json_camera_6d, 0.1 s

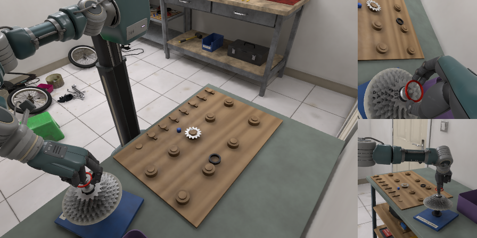R -236 146 568, 5 76 64, 99 -10 4, 37, tips 15 21 124, 24 73 125, 6 73 125, -10 43 56, -22 42 51. Base. Camera 653, -4 -74 -67
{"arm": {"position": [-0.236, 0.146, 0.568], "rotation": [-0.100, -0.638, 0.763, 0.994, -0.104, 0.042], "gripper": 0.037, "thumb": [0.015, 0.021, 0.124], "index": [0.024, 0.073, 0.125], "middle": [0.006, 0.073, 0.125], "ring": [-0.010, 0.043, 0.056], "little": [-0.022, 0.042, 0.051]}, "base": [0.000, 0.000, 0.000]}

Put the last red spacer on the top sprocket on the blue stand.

{"arm": {"position": [-0.236, 0.146, 0.568], "rotation": [-0.100, -0.638, 0.763, 0.994, -0.104, 0.043], "gripper": 0.022, "thumb": [0.016, 0.031, 0.123], "index": [0.023, 0.068, 0.124], "middle": [0.006, 0.069, 0.124], "ring": [-0.010, 0.043, 0.056], "little": [-0.021, 0.042, 0.051]}, "base": [0.000, 0.000, 0.000]}
